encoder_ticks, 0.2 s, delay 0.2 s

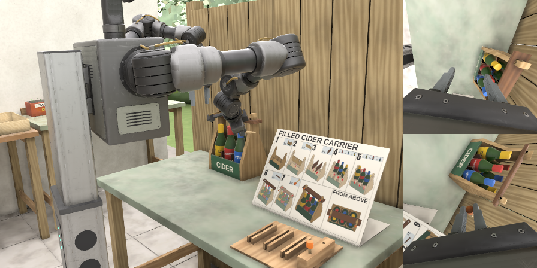R joints 95 7 -113 112 -38 -47 25, 533 76 256, 59 49 -64, 17 70 69, 16. L joints 123 44 -124 108 -74 19 69, 499 351 340, 0 0 -100, 99 15 0, 66. Torso joints 774. Camera -253 -1112 592, 44 86 -23, 88 -47 -5
3127,2124,763,3321,1614,1517,2329,16,3448,2550,643,3281,1205,2262,2828,66,774

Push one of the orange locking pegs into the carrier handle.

3090,2050,710,3172,1922,1527,2025,0,3448,2549,643,3281,1205,2263,2829,66,773
